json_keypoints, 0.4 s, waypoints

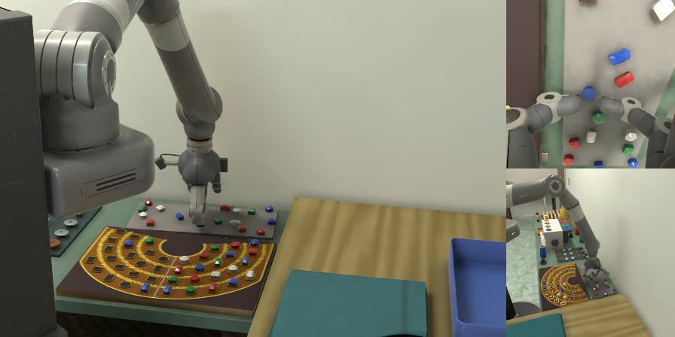R 574 313 34, 3 4 -100, 72 69 5, 19, tips 0 -23 158, 30 121 160, 0 20 160, -30 125 157. Base. Camera -590 -1088 892, 64 67 -37, 73 -68 2
{"arm": {"points": [570.2, 308.5, 153.9, 560.2, 299.7, 33.0, 588.5, 326.9, 35.1], "thumb": [0.0, -22.6, 158.0], "index": [30.3, 121.1, 160.2], "middle": [0.0, 20.1, 159.9], "ring": [-30.3, 124.9, 156.8]}, "base": [0.0, 0.0, 0.000]}

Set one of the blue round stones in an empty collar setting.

{"arm": {"points": [570.5, 308.8, 139.2, 560.7, 300.1, 18.3, 589.2, 327.5, 20.5], "thumb": [0.0, -23.1, 158.1], "index": [30.3, 123.4, 157.8], "middle": [0.0, 20.0, 159.8], "ring": [-30.3, 125.3, 156.2]}, "base": [-0.1, 0.0, 0.000]}
